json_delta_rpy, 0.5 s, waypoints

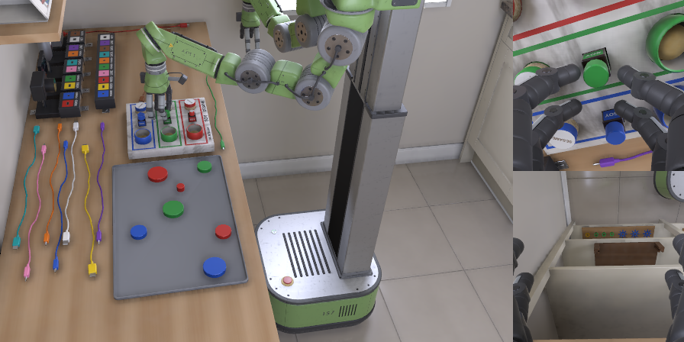R 188 -543 -4, 0 0 -100, 0 100 0, 126, tips 18 -74 147, 18 74 147, -18 74 147, -18 -74 147. L 551 -45 68, -1 0 -100, 29 96 0, 32, tips 18 24 147, 18 -24 146, -18 -24 147, -18 24 147. Base. Camera 551 1483 1157, -15 -74 -66, -98 17 3

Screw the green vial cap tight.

{"right": {"position": {"x": -0.1, "y": -0.1, "z": 0.0}, "rotation": {"roll": -0.1, "pitch": 0.0, "yaw": 0.0}}, "left": {"position": {"x": -5.5, "y": 17.6, "z": 0.0}, "rotation": {"roll": -0.1, "pitch": -0.5, "yaw": 64.6}, "thumb": {"thumb_x": 0.0, "thumb_y": 0.7, "thumb_z": 0.0}, "index": {"index_x": 0.0, "index_y": -0.1, "index_z": -0.1}, "middle": {"middle_x": 0.0, "middle_y": -0.5, "middle_z": -0.2}, "ring": {"ring_x": 0.0, "ring_y": 0.3, "ring_z": 0.1}}, "base": {"forward": 0.0, "left": 0.1, "turn_left": 0.0}}
